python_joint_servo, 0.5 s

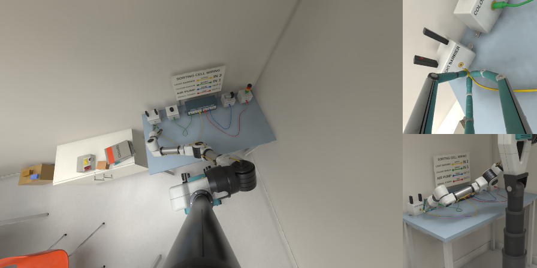R joints 39 -15 -86 54 -15 -70 -88, 628 252 47, 78 -1 -63, -62 1 -78, 7, tips 0 -14 200, 8 2 198, -7 2 198. Torso joints 480. Base. Camera 31 -15 1180, 35 -10 -93, -27 -96 0
arm.servo_j([0.674, -0.266, -1.504, 0.949, -0.261, -1.216, -1.535])
arm.gripper.move(0.007)
arm.move_thumb(0.000, -0.014, 0.200)
arm.move_index(0.008, 0.002, 0.198)
arm.move_middle(-0.007, 0.002, 0.198)
torso.move(0.480)
base.move(0.000, 0.000, 0.000)

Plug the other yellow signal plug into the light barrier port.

arm.servo_j([0.688, -0.282, -1.490, 0.913, -0.231, -1.201, -1.551])
arm.gripper.move(0.005)
arm.move_index(-0.007, 0.000, 0.194)
arm.move_middle(0.007, 0.001, 0.194)
